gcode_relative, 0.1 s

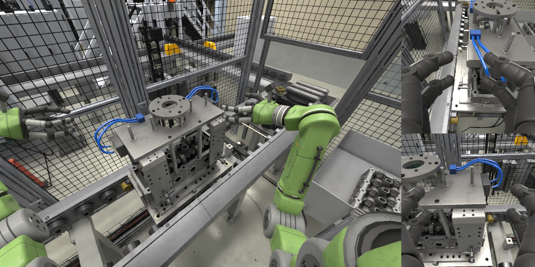R 580 -235 625, 84 48 -26, 49 -87 0, 110, tips 18 -63 146, 18 63 146, -18 63 146, -18 -63 146. L 595 330 626, 46 -80 -37, -87 -50 0, 38, tips 18 27 146, 18 -27 147, -18 -27 147, -18 27 147. Base. Head -11 42. Camera 116 -14 940, 73 -14 -67, -18 -98 0

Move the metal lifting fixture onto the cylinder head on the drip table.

T1 G91 G1 X0.1 Y0.0 Z-8.8 A0.0 B0.0 C0.0 S109.8
T2 G91 G1 X0.2 Y0.0 Z-8.8
